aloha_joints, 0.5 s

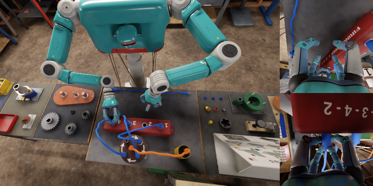R joints 56 32 -82 107 -12 -76 50, 531 -68 949, 92 15 -36, 13 74 66, 14, tips 0 -20 122, 20 0 122, 0 8 121, -8 0 121. L joints 66 47 -68 109 77 -76 -37, 428 127 953, 6 -20 -98, 34 92 -17, 50, tips 0 31 123, 32 0 123, 0 -32 123, -32 0 123. Torso joints 513. Base. Camera 708 143 1628, -45 -9 -89, -5 100 -8
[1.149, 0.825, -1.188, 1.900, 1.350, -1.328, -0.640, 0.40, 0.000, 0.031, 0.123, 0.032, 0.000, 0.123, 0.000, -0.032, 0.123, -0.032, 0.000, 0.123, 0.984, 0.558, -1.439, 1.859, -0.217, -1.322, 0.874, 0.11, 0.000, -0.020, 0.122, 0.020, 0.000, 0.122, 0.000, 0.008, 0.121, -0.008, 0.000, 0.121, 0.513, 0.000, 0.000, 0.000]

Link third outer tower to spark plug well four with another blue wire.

[1.102, 1.082, -1.235, 2.082, 1.440, -1.444, -0.961, 0.29, 0.000, 0.025, 0.122, 0.022, 0.000, 0.121, 0.000, -0.023, 0.122, -0.023, 0.000, 0.121, 0.974, 0.591, -1.443, 2.002, -0.171, -1.426, 0.847, 0.28, 0.000, -0.023, 0.124, 0.023, 0.000, 0.123, 0.000, 0.023, 0.123, -0.024, 0.000, 0.123, 0.513, 0.000, 0.000, 0.000]
